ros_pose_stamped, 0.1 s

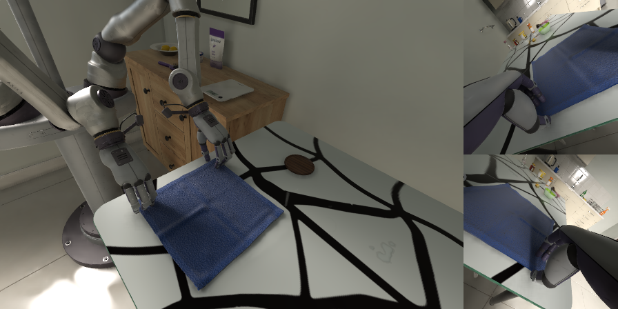R 593 -1 19, 8 -1 -100, 100 -5 8, 30, tips 16 28 137, 25 74 138, 6 75 138, -14 76 134. L 599 232 19, 8 1 -100, -99 -9 -8, 30, tips 16 -28 137, 25 -75 138, 5 -75 137, -14 -75 133. Camera 990 -129 476, -51 59 -63, 71 70 7
right_pose: {position: {x: 0.5927, y: -0.0008, z: 0.0186}, orientation: {x: 0.724, y: 0.688, z: 0.028, w: 0.032}}
right_gripper: {position: 0.0300}
right_thumb: {thumb_x: 0.0164, thumb_y: 0.0280, thumb_z: 0.1369}
right_index: {index_x: 0.0245, index_y: 0.0745, index_z: 0.1382}
right_middle: {middle_x: 0.0055, middle_y: 0.0747, middle_z: 0.1378}
right_ring: {ring_x: -0.0140, ring_y: 0.0755, ring_z: 0.1341}
left_pose: {position: {x: 0.5986, y: 0.2322, z: 0.0187}, orientation: {x: -0.736, y: 0.675, z: -0.028, w: 0.031}}
left_gripper: {position: 0.0305}
left_thumb: {thumb_x: 0.0164, thumb_y: -0.0281, thumb_z: 0.1371}
left_index: {index_x: 0.0246, index_y: -0.0749, index_z: 0.1378}
left_middle: {middle_x: 0.0055, middle_y: -0.0752, middle_z: 0.1375}
left_ring: {ring_x: -0.0139, ring_y: -0.0751, ring_z: 0.1335}

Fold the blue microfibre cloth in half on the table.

right_pose: {position: {x: 0.5927, y: -0.0008, z: 0.0156}, orientation: {x: 0.724, y: 0.688, z: 0.028, w: 0.032}}
right_gripper: {position: 0.0224}
right_thumb: {thumb_x: 0.0164, thumb_y: 0.0330, thumb_z: 0.1369}
right_index: {index_x: 0.0235, index_y: 0.0685, index_z: 0.1382}
right_middle: {middle_x: 0.0055, middle_y: 0.0697, middle_z: 0.1378}
right_ring: {ring_x: -0.0130, ring_y: 0.0695, ring_z: 0.1341}
left_pose: {position: {x: 0.5986, y: 0.2318, z: 0.0162}, orientation: {x: -0.736, y: 0.675, z: -0.029, w: 0.032}}
left_gripper: {position: 0.0235}
left_thumb: {thumb_x: 0.0164, thumb_y: -0.0341, thumb_z: 0.1371}
left_index: {index_x: 0.0246, index_y: -0.0709, index_z: 0.1378}
left_middle: {middle_x: 0.0055, middle_y: -0.0712, middle_z: 0.1375}
left_ring: {ring_x: -0.0139, ring_y: -0.0711, ring_z: 0.1335}
